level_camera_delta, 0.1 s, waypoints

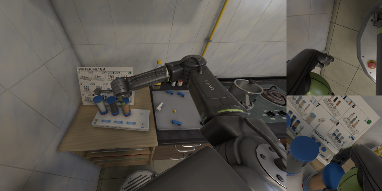R -117 444 394, 0 100 0, -11 0 99, 49, tips 16 14 124, 24 78 125, 7 79 125, -10 41 57, -22 42 51. L -234 954 -185, 54 61 -59, 69 -71 -10, 96, tips 15 12 123, 21 -106 124, 4 -106 125, -13 -107 122, -28 -104 102. Base. Head -25 45. Camera 1441, 0 71 71, 100 0 0

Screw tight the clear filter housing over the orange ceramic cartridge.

R500498502501573500486t500512498i500493499m500492498r500502499l501498501 L501500500 E501500
